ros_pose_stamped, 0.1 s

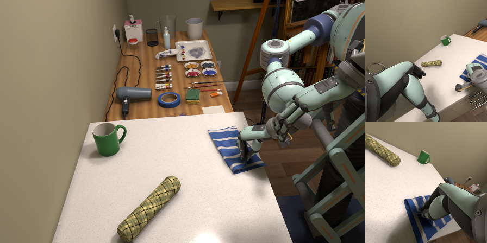R 506 198 26, 14 -1 -99, 83 -54 12, 0, tips 14 41 125, 21 51 126, 2 49 125, -13 47 122. L 431 388 283, 0 0 -100, -100 0 0, 96, tips 15 12 123, 21 -106 124, 4 -106 125, -13 -107 122. Camera 714 911 717, -1 -80 -60, -100 6 -5
right_pose: {position: {x: 0.5058, y: 0.1982, z: 0.0259}, orientation: {x: 0.875, y: 0.478, z: 0.057, w: 0.038}}
right_gripper: {position: 0.0000}
right_thumb: {thumb_x: 0.0141, thumb_y: 0.0414, thumb_z: 0.1247}
right_index: {index_x: 0.0213, index_y: 0.0507, index_z: 0.1258}
right_middle: {middle_x: 0.0023, middle_y: 0.0490, middle_z: 0.1246}
right_ring: {ring_x: -0.0126, ring_y: 0.0466, ring_z: 0.1219}
left_pose: {position: {x: 0.4309, y: 0.3877, z: 0.2828}, orientation: {x: -0.706, y: 0.708, z: 0.001, w: 0.002}}
left_gripper: {position: 0.0960}
left_thumb: {thumb_x: 0.0150, thumb_y: 0.0120, thumb_z: 0.1231}
left_index: {index_x: 0.0211, index_y: -0.1057, index_z: 0.1242}
left_middle: {middle_x: 0.0040, middle_y: -0.1062, middle_z: 0.1253}
left_ring: {ring_x: -0.0126, ring_y: -0.1069, ring_z: 0.1215}

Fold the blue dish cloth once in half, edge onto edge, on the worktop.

right_pose: {position: {x: 0.5004, y: 0.1885, z: 0.0331}, orientation: {x: 0.853, y: 0.517, z: 0.057, w: 0.048}}
right_thumb: {thumb_x: 0.0201, thumb_y: 0.0799, thumb_z: 0.1031}
right_index: {index_x: 0.0184, index_y: 0.0273, index_z: 0.1139}
right_middle: {middle_x: 0.0048, middle_y: 0.0394, middle_z: 0.1191}
left_pose: {position: {x: 0.4308, y: 0.3878, z: 0.2827}, orientation: {x: -0.706, y: 0.708, z: 0.000, w: 0.002}}
